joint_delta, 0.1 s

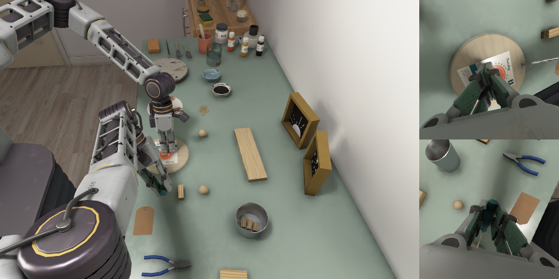R joints 90 -7 -108 91 72 -98 3, 446 111 88, 37 -38 -85, -93 -19 -32, 20. L joints 97 74 -123 113 97 -54 33, 462 304 25, 0 -31 -95, 0 -95 31, 0. Torso joints 297. Camera 524 -299 745, 9 65 -75, 99 -13 2

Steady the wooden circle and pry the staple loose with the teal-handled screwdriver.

R517521498545485496515480 L488492494491496517498501
